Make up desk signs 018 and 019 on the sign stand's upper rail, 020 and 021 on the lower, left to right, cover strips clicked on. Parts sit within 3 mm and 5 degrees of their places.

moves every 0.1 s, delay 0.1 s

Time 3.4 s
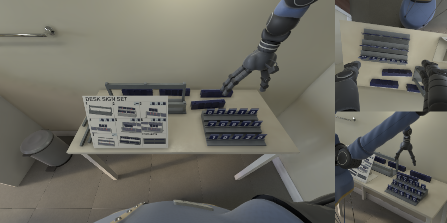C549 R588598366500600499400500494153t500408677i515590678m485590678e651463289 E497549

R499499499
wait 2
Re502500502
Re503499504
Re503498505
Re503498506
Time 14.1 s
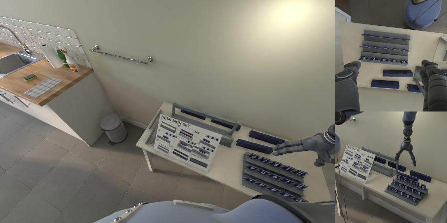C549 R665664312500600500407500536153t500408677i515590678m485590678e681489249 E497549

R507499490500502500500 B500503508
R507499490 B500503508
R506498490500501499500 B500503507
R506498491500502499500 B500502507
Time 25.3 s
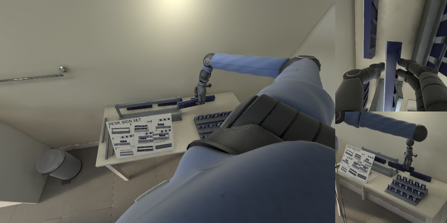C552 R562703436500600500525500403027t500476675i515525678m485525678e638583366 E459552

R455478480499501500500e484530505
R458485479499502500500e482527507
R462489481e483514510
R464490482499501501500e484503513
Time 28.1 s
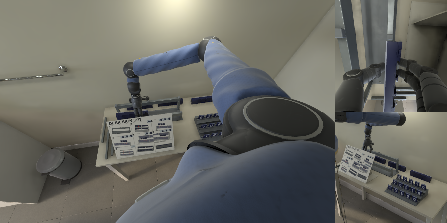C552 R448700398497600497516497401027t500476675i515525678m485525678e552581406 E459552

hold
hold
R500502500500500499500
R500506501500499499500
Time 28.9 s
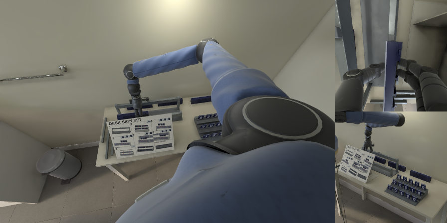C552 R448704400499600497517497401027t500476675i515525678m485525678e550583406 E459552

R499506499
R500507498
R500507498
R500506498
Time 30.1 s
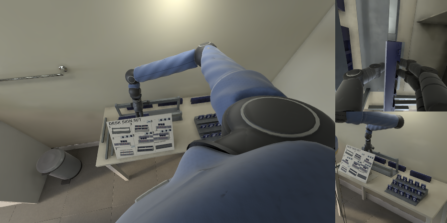C552 R448712400499600497517497401027t500476675i515525678m485525678e549587405 E459552

R500518499500500500500t500508498i500492498m500493498
R500513498t500499500i500501500m500501500e495504499
R500505499501500500500t500498500i500502500m500502500e497500500
R500500499t500498499i500503500m500503500e500502499
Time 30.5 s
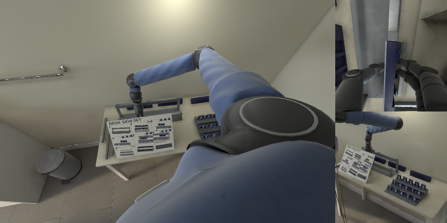C552 R448720400499600497517497402030t500474676i515526678m485526678e547591404 E459552

Rt500497500i500504500m500504500e501503499
Rt500493500i500506500m500506500
hold
Rt500495501i500503500
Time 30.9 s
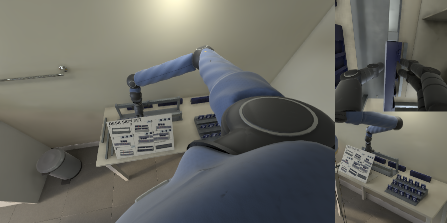C552 R448721400499600497517497401040t500469676i515531678m485531678e547591404 E459552

R500496498
R500488498
R501478499t500498500i500501500m500502500
R509470500
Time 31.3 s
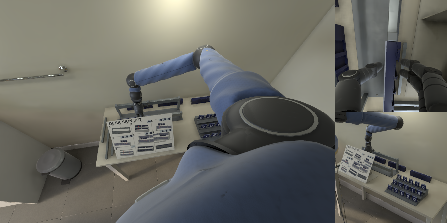C552 R448718399499600497517497402046t500465677i515533678m485533678e547590404 E459552

R519466501t500499500m500501500
R532468504i500501500
R543471509
R549475513501500500500e548480496
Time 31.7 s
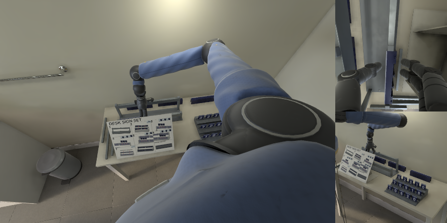C552 R458705401499600498517498401048t500464677i515534678m485535678e558584405 E459552

R550478515
R549481516501500499500
R549482517501499499500
R550483517502499500500
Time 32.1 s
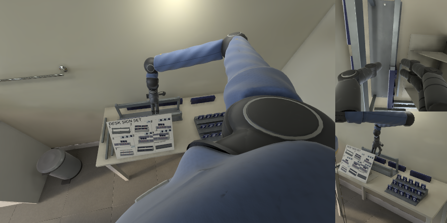C552 R479696408499600499517500401048t500464677i515534678m485535678e578575403 E459552

R551484518502500500500
R551486518e543484484
R550487519502500499500
R550488521503500500500
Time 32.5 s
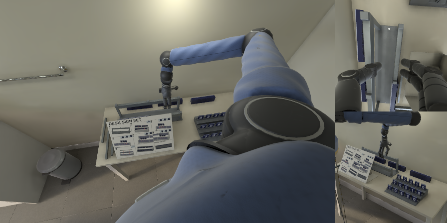C552 R500690417498600501518502402048t500464677i515534678m485535678e598569396 E459552

R550491521
R549495521502500500500
R548498522503500500500
R548503522503500500500
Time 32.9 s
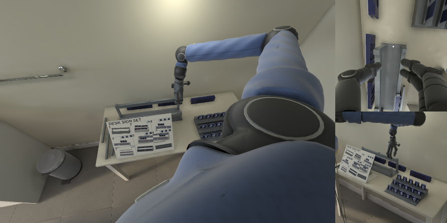C552 R522688427498600505518505402048t500464677i515534678m485535678e615564388 E459552

R549507522
R548512522502500500500
R547515522503500500500
R547517522503500500500
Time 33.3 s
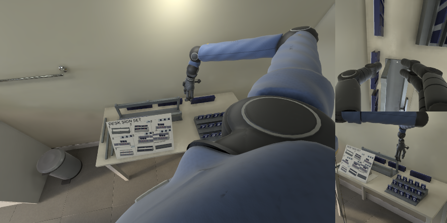C552 R542692437498600507518508402048t500464677i515534678m485535678e627562380 E459552

R546518523503500500500
R546519522503500500500
R545520522
R545520522502500500500
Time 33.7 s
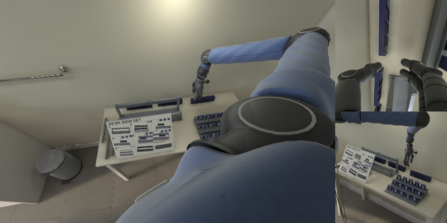C552 R562701447498599510518510402048t500464677i515534678m485535678e633561375 E459552

R545521522503500500500
R545520523
R544520522502500500500
R542520522e493505506
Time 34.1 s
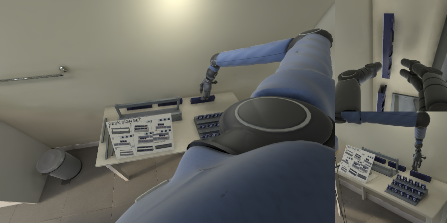C552 R582710458498599512518512402048t500464677i515534678m485535678e634562373 E459552

R539518521
R530513518
R521509510
R509503504
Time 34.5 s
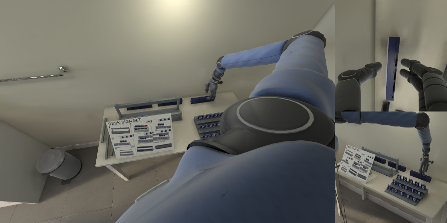C552 R597718466497599512519513403048t500464677i515534678m485535678e632564375 E459552

R503499500
R499498498501500500500
hold
hold
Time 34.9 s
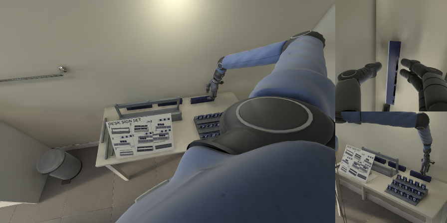C552 R598719467497599513519514403048t500464677i515534678m485535678e632564375 E459552

hold
hold
hold
hold
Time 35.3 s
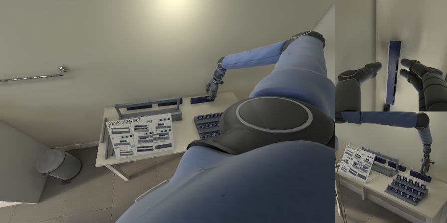C552 R598719467497599513519514403048t500464677i515534678m485535678e632564375 E459552

R499498499
hold
hold
hold
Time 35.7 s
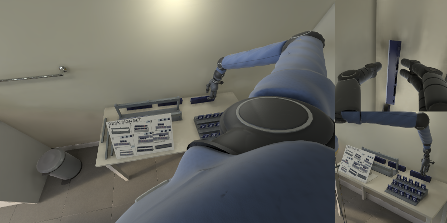C552 R598719467497599513519514403048t500464677i515534678m485535678e632564375 E459552

R501503498
R502509497
R501514497
R500515498t500504500i500496500m500496500
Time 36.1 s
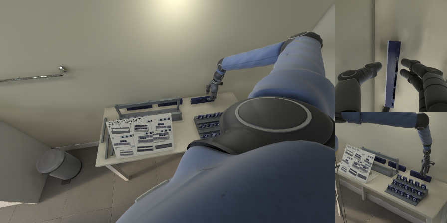C552 R598722467497599513519513403048t500464677i515534678m485535678e631565376 E459552

R500513498t500505500i500495500m500495500
R500509499t500505500i500495500m500495500
R500504499t500505500i500495500m500495500
Rt500505500i500495500m500495500
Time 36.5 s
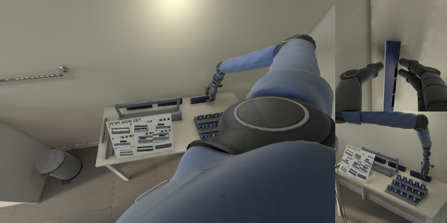C552 R598728467497599513519513403039t500469677i515530678m485530678e628568377 E459552

Rt500505500i500495500m500495500
Rt500505500i500495500m500495500
Rt500506498i500496499m500496499
Rt500519493i500486495m500486495
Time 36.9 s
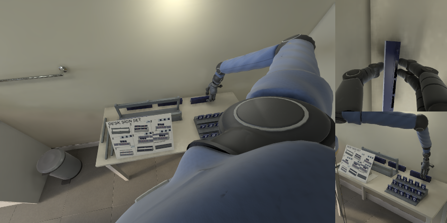C552 R599728467497599513519514403032t500473677i515526679m485526678e628568378 E459552

Rt500531486i500476491m500477491
Rt500534483i500473489m500473489
R499497498i500472489m500472489
R499489498
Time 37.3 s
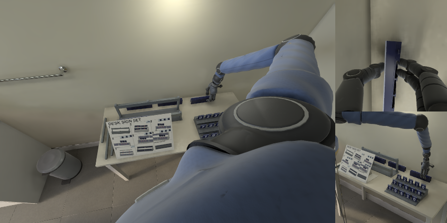C552 R599728467497599513519514403027t500476675i515526678m485526678e628568377 E459552

R499479497t500532485
R493471490
R485469480
R478470471
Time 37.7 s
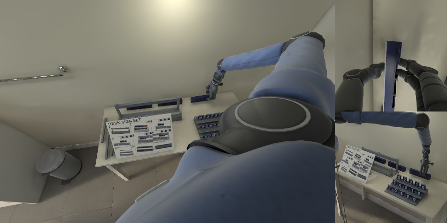C552 R596720464498599514519514403027t500476675i515526678m485526678e632565375 E459552

R473473465499501500500
R469476462498501501500
R467477462
R466479463498500501500
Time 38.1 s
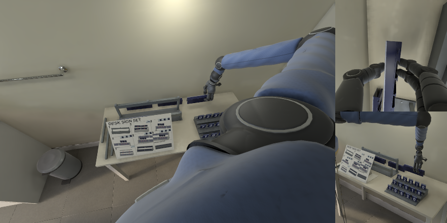C552 R585709450498599513518513402027t500476675i515526678m485526678e639559369 E459552

R462480464498500501500
R459482467497501501500
R457483471
R454486474498500501500
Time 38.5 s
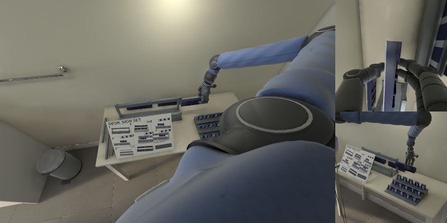C552 R568701436497599511517512402027t500476675i515526678m485526678e641557367 E459552

R452488476498500501500
R450490478
R450491479498500501500e479508520
R450493479498500501500e474508522
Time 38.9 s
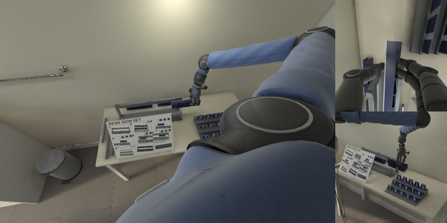C552 R548697426496599510516510402027t500476675i515526678m485526678e636559372 E459552

R449494480498501500500
R450498478
R450501480499500501500
R453505481499500501500
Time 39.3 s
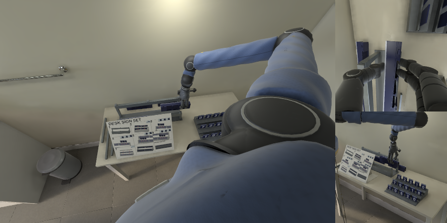C552 R527696418496600508515508402027t500476675i515526678m485526678e625564381 E459552

R458507482t500531486m500471488
R468508486e475509515
R479506491
R489502495
